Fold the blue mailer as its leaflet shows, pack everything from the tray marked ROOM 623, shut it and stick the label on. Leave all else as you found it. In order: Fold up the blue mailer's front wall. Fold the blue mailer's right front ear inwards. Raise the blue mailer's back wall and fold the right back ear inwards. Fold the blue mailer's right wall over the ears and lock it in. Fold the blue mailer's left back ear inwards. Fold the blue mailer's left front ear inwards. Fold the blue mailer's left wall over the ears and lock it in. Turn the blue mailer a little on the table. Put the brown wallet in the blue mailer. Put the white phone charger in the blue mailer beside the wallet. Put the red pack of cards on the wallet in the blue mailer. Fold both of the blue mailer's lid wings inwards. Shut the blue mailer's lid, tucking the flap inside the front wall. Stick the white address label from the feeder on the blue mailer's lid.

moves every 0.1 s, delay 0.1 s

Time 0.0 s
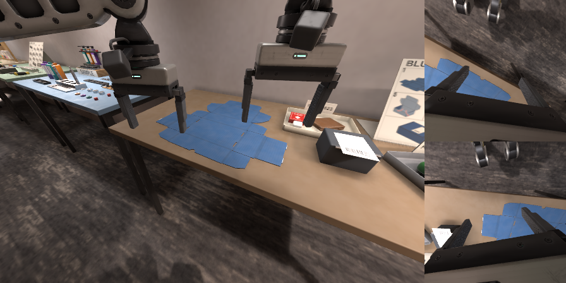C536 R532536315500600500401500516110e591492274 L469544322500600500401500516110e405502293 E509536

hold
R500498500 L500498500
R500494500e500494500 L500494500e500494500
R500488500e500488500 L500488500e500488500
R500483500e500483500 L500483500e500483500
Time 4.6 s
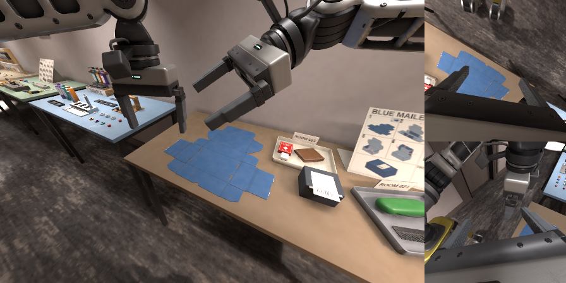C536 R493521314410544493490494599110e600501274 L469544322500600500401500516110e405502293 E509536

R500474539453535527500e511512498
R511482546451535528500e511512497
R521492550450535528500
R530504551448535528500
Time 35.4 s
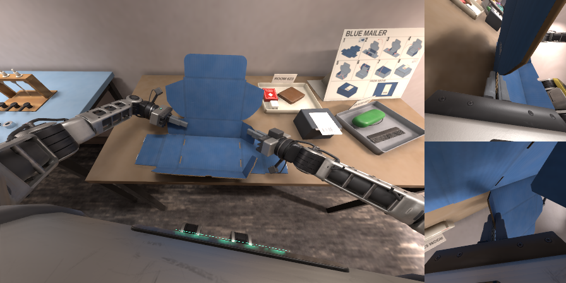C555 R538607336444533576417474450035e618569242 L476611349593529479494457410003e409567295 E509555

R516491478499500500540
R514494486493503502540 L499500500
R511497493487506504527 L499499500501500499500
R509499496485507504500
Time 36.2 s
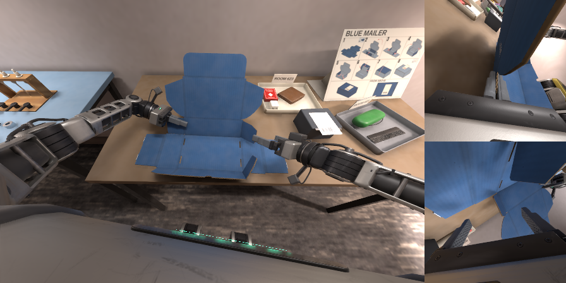C555 R549603326451552570415455474110e626553239 L476610349594528480493457410003e409567295 E509555

R509500495484507505500 L500499500
R509499495485508505500 L500498500501500498500
R508499494485508504500
R508499494484508504500 L500499500
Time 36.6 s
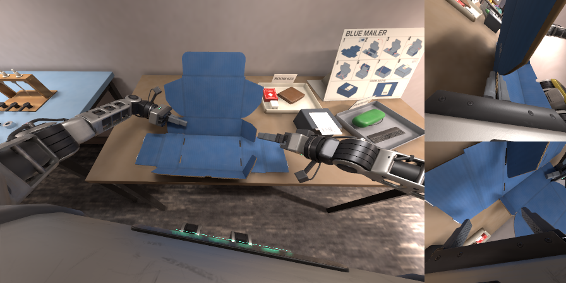C555 R553602324455564562417445497110e627548241 L475609349594526479492457410003e409568295 E509555

R508499495484508504500 L500499500501500499500
R508499495484507505500e502490504 L499498500501500498500
R508498494484507505500
R508498494484508504500 L499499500500500498500
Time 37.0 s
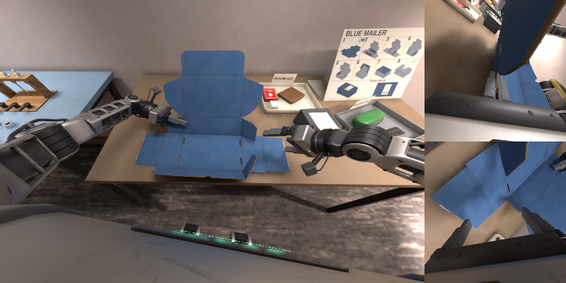C555 R557602321457576548422442523110e628544242 L475608349595525480492457410003e409568295 E509555

R508498494484508504500 L500498500
R508498494485508505500 L500498500501500498500
R508498494485508505500
R508498494484507504500 L499499500e502505497
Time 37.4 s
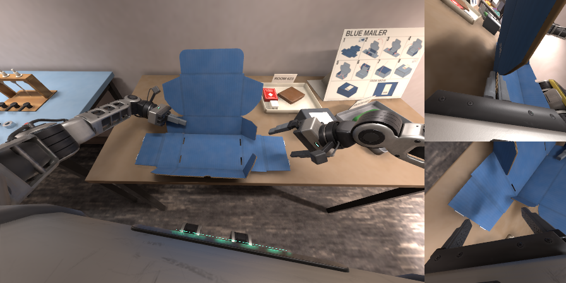C555 R561601319457583536429444543110e628543243 L475608349595524479491457410003e409568295 E509555

R507497494484507504500 L499498500500500498500
R507497494485508504500
R507498493485508504500 L500499500501500498500
R507497494484507505500 L500498500501500498500
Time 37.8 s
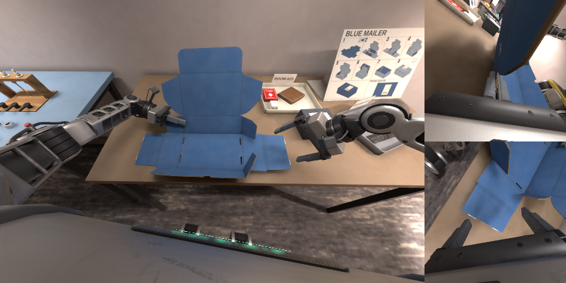C555 R564600316455587521439453564110e628542245 L475608349595523479491457410003e409569295 E509555

R507496494484507505500
R507497493484508504500 L500498500501500498500
R507497493484508504500
R508497494485508504500 L499499500500500498500
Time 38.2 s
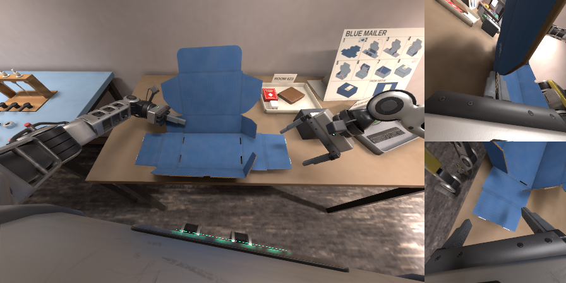C555 R567598313450587505450467580110e627542247 L475607349595521479490458410003e409569295 E509555

R508497494485508504500 L499499500
R507497493485509504500 L500498500501500498500
R507497492486510504500 L500498500501500498500
R509498491486510504500 L500498500
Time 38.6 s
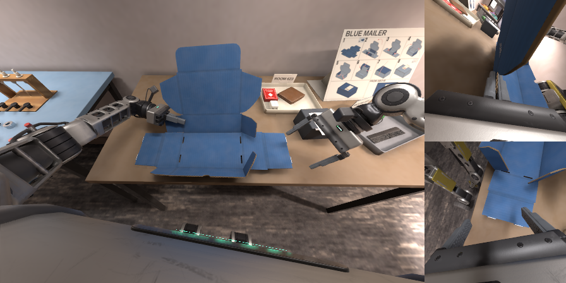C555 R570597310444583492464484592110e627542247 L474606349596520479489458410003e409569294 E509555

R510500490487511504500 L500498500500500498500
R510503488490514502500
R510506485493516501500 L500498500501500498500
R509513484497517500500
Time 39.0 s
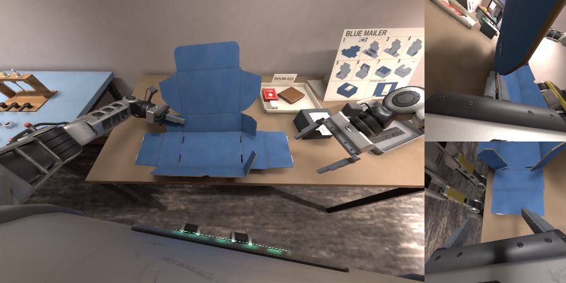C555 R575597305439578490483500599110e629541241 L474606349596519479489457410003e410569294 E509555

R507521485500517499500 L499498500501500498500
R499533490501513501500 L499498500500499498500
R490541495501508503500
R478529500 L501504500501500501500
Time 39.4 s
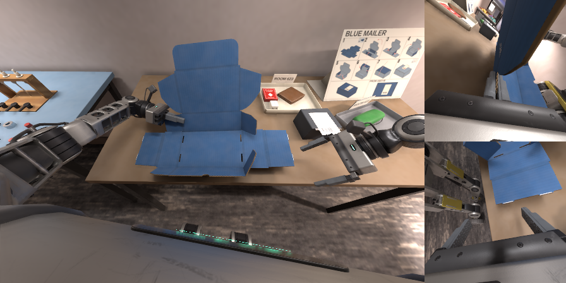C555 R576609300437578503505500600110e630541234 L474605349596517480489458410003e409570294 E509555

R468511502500501502500e497508513 L503508500501500504500
R462504503501500504500e496509515 L503509500501500505500
R461505502501499507500e495513514 L504508500501500505500
R458505500501499509500e494514515 L507508499501500504500
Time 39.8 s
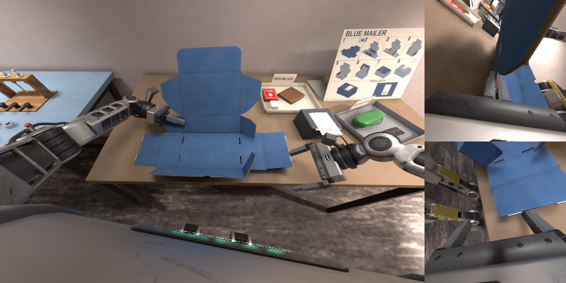C555 R562615300433574505507500600110e628546239 L474608349595525480492457410003e409569295 E509555

R461502498501499508500 L505509500501500504500
R471494496505499504500 L502506500501500503500
R481487495509500499500
R485486495512500496500
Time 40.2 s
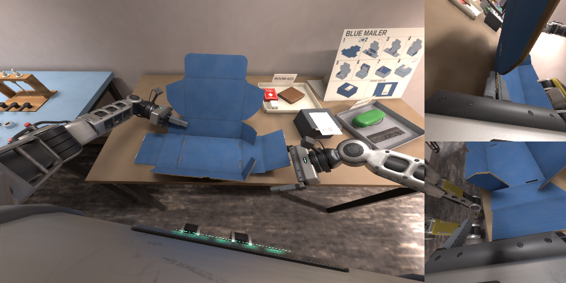C555 R547614299427568508507495600110e627548241 L476610349593529479493457410003e410569295 E509555

R484489496513500496500 L500501501503499501500
R484494503513502496500 L500501501509498501500
R484496509512503495500 L500500501516498500500
R484497509510505494500 L500499501520499499500
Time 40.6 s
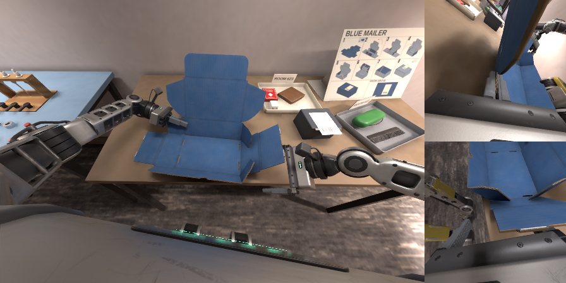C555 R541610299432570523508476597110e627547241 L476610349593530481493464407003e407569293 E509555

R484498505508507493500 L500499501521499499500
R485500501507508493500 L500499500520499499500
R486499499507508494500 L500499500518499499500
R492499500504505496500 L500499501512499500500
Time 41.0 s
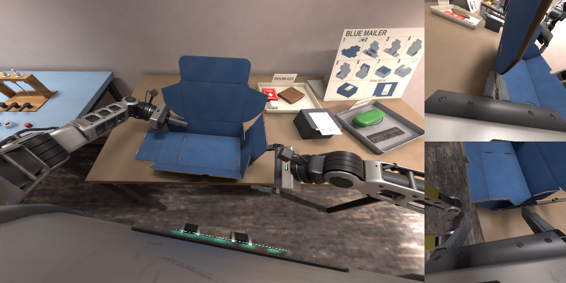C555 R534610301442572538515464592110e625553244 L476610349594532491493493401003e403570288 E509555

R498499501502502499500 L501500501
hold
R500501500500500500500
hold
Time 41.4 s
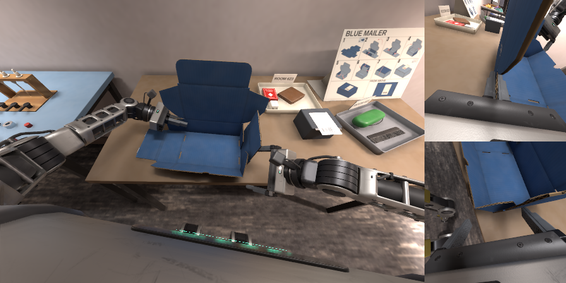C555 R532609301445572542518461590110e625555244 L476609349595532493492499400003e403570288 E509555

hold
R497500504501505498500e494515499 L500501502
R494499508503511496500e486532497 L501501504
R492498510503514495500e477546493 L501501504
R494497513502514495500e471549493 L501501504
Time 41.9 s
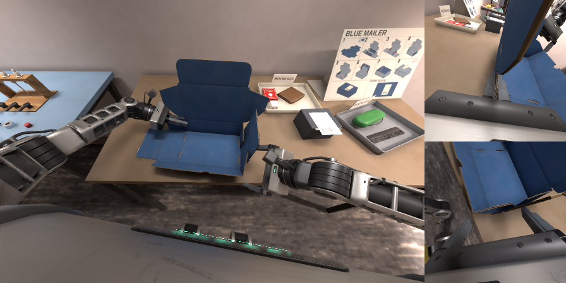C555 R530609304455573551528457586110e619567242 L476609350595532492492499400003e403570289 E509555

R497496518500511495500e471538503 L500501504
R499495524497508495500e475525516 L500501504
R500493527495504495500e480512526 L500501504
R501492527494502496500 L501500503
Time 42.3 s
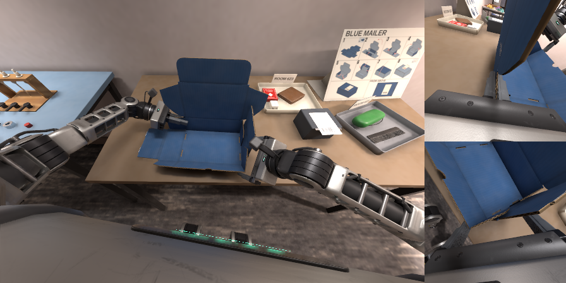C555 R530607313467578553535458584110e608578248 L476610352595532494494499400003e404570289 E509555

R501492527493501496500 L501500503
R500491526494500496500 L501501502
R497490520498495493500
R494490513502491490500 L502500499
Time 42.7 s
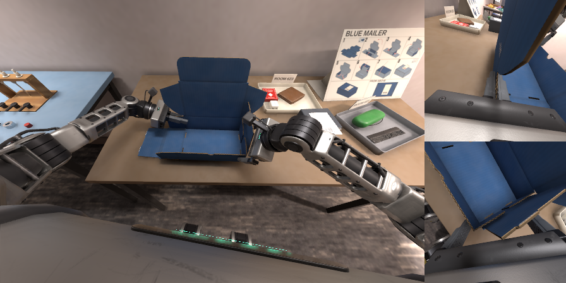C555 R529603324474585545528462588110e603577260 L476610353595532495495499400003e405570290 E509555

R492494507501487490500
R490498504498485491500 L502500498
R489501502496485491500
R490503502494486491500e488489522
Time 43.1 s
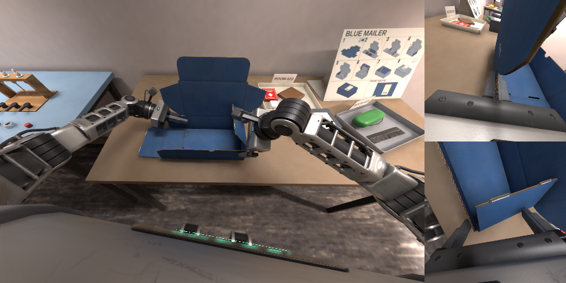C555 R526602325478590539506462592110e598574270 L475610353595532495495500400003e405570290 E509555

R490505502492487490500
R491506502491489488500
R493509502490492487500
R496510499490494487500
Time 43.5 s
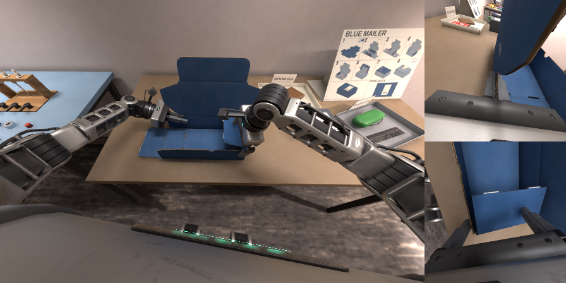C555 R523604326490597523486476596110e590570280 L476610354594532495495500400003e405570290 E509555

R501507489493490491500
R505503478496484496500
R508503475497482498500
R508504478496482499500
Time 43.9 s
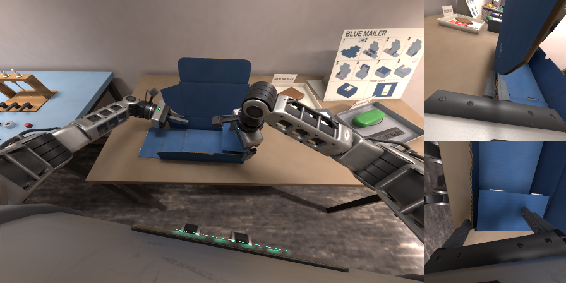C555 R524605319495599516465484592110e590568281 L476610353594532493493499400003e405570290 E509555

R507505488496481499500
R507505497496481498500
R507505501496482498500
R507505502497482498500
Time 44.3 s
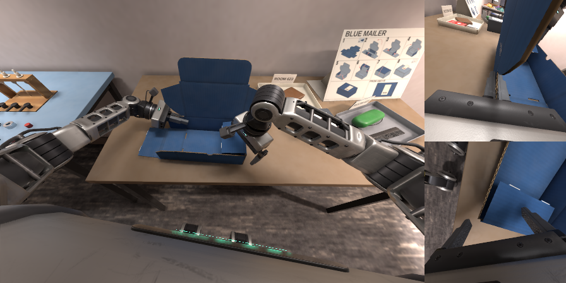C555 R527606317493599510441488580110e594567280 L476610353594532493493499400003e405570290 E509555

R507505503497481498500
R507505503497481498500e503492504
R506506505497482498500e502491505
R505507507498482497500
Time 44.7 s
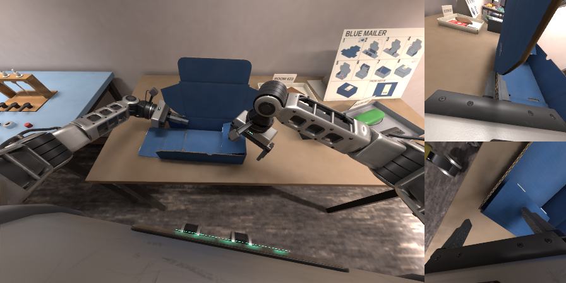C555 R530607319494600505421492560110e595563281 L476610353594532493493499400003e405570290 E509555

R504508510498481497500
R503508512498481497500
R503508512499482497500
R503508512499482497500
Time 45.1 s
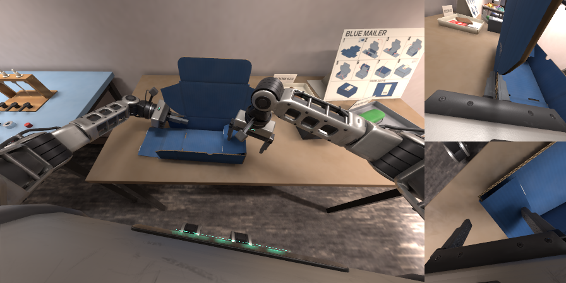C555 R531609325496600502405496532110e593561284 L476610353594532493493499400003e405570290 E509555

R503508513499482497500
R502509513499483497500
R501518511499486498500
R500525507499490498500
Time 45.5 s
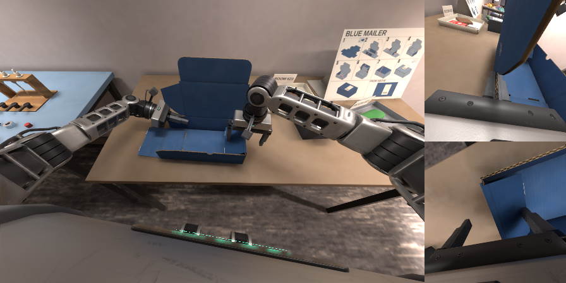C555 R531615330499600500400499509110e590560286 L476610353594532493493499400003e405570290 E509555

R500519503
R500506501500499499500
hold
hold
R500501500500500500460
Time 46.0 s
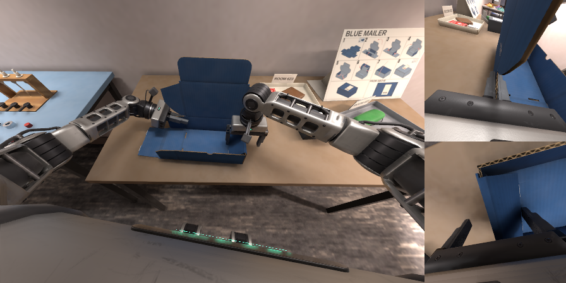C555 R531618330500600500400500507110e588561286 L476609353594532493493499400003e405570290 E509555

R499502500500500500460
R498502500500500500460
R498501500500500500460
R500501500500500499460
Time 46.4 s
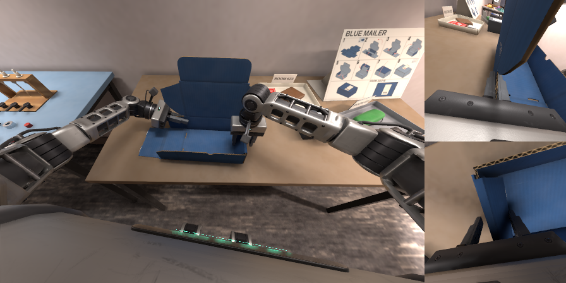C555 R530618330499600500400499506041e587562286 L477609353595532493493499400003e405570290 E509555

R504501500500501498470
hold
hold
R500505500500500500497
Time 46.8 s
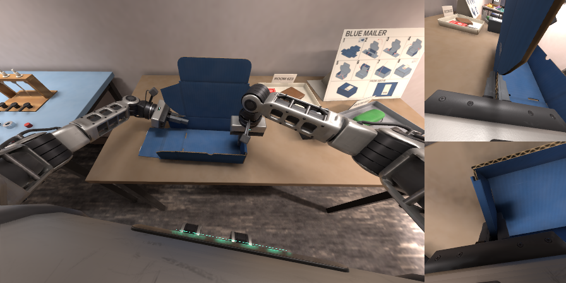C555 R530618330500600500400500507009e588562286 L476610353595532493493499400003e405570290 E509555

R500509499
R500513499
R500517499
R500521499
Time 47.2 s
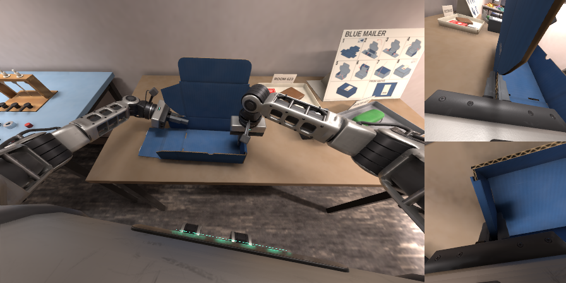C555 R530619331499600501400499506010e587562287 L476610353594533494494499400003e405570291 E509555

R501523498
R501520498
hold
hold
